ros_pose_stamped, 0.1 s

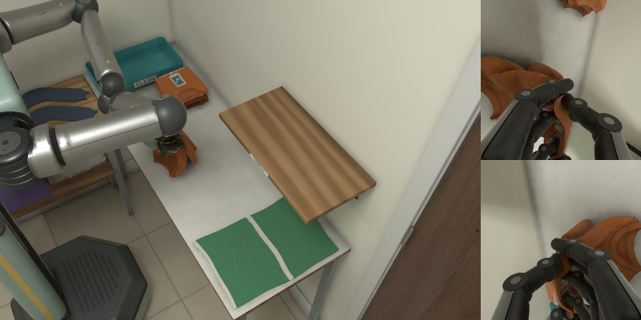R 528 -48 922, 71 5 -70, -71 1 -71, 1, tips 0 -5 144, 23 -3 144, 0 13 148, -23 2 145. L 530 57 917, 71 -3 -71, 71 4 70, 4, tips 0 8 144, 23 6 143, 0 -13 147, -23 -1 146. Base. Camera 152 -1052 2130, 33 53 -78, 85 -52 1
right_pose: {position: {x: 0.5284, y: -0.0482, z: 0.9222}, orientation: {x: -0.655, y: 0.650, z: -0.253, w: 0.289}}
right_gripper: {position: 0.0009}
right_thumb: {thumb_x: 0.0000, thumb_y: -0.0052, thumb_z: 0.1438}
right_index: {index_x: 0.0230, index_y: -0.0027, index_z: 0.1439}
right_middle: {middle_x: 0.0000, middle_y: 0.0134, middle_z: 0.1477}
right_ring: {ring_x: -0.0230, ring_y: 0.0022, ring_z: 0.1454}
left_pose: {position: {x: 0.5295, y: 0.0567, z: 0.9167}, orientation: {x: 0.646, y: 0.661, z: 0.254, w: 0.285}}
left_gripper: {position: 0.0040}
left_thumb: {thumb_x: 0.0000, thumb_y: 0.0083, thumb_z: 0.1439}
left_index: {index_x: 0.0230, index_y: 0.0063, index_z: 0.1434}
left_middle: {middle_x: 0.0000, middle_y: -0.0134, middle_z: 0.1470}
left_ring: {ring_x: -0.0230, ring_y: -0.0011, ring_z: 0.1457}
base: {forward: 0.0000, left: 0.0000, turn_left: 0.000}

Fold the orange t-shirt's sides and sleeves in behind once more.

right_pose: {position: {x: 0.5336, y: -0.0492, z: 0.9187}, orientation: {x: -0.642, y: 0.643, z: -0.277, w: 0.314}}
right_gripper: {position: 0.0000}
right_thumb: {thumb_x: 0.0000, thumb_y: 0.0047, thumb_z: 0.1383}
right_index: {index_x: 0.0230, index_y: -0.0030, index_z: 0.1437}
right_middle: {middle_x: 0.0000, middle_y: 0.0027, middle_z: 0.1443}
right_ring: {ring_x: -0.0230, ring_y: -0.0011, ring_z: 0.1440}
left_pose: {position: {x: 0.5353, y: 0.0571, z: 0.9141}, orientation: {x: 0.635, y: 0.649, z: 0.280, w: 0.312}}
left_gripper: {position: 0.0000}
left_thumb: {thumb_x: 0.0000, thumb_y: -0.0004, thumb_z: 0.1395}
left_index: {index_x: 0.0230, index_y: 0.0066, index_z: 0.1432}
left_middle: {middle_x: 0.0000, middle_y: -0.0044, middle_z: 0.1439}
left_ring: {ring_x: -0.0230, ring_y: 0.0019, ring_z: 0.1436}
base: {forward: 0.0001, left: 0.0000, turn_left: 0.000}
